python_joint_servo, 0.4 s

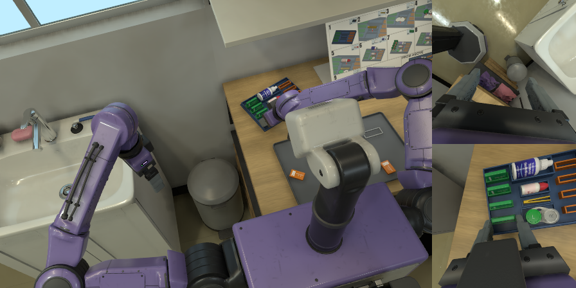R joints 118 25 49 102 -92 -47 80, 588 -65 834, 52 17 -84, 31 -95 0, 49. L joints 160 79 58 120 8 -157 52, 340 340 1081, 0 0 -100, 86 50 0, 93. Torso joints 645. Base. Camera -155 168 1827, 58 -2 -82, -23 -96 -14
right.servo_j([2.056, 0.433, 0.858, 1.787, -1.604, -0.814, 1.401])
right.gripper.move(0.049)
left.servo_j([2.801, 1.385, 1.013, 2.093, 0.134, -2.732, 0.905])
left.gripper.move(0.093)
torso.move(0.645)
base.move(0.000, 0.000, 0.000)

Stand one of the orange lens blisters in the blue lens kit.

right.servo_j([2.173, 0.660, 0.885, 1.935, -1.390, -0.841, 1.374])
right.gripper.move(0.053)
left.servo_j([2.800, 1.383, 1.015, 2.096, 0.132, -2.728, 0.905])
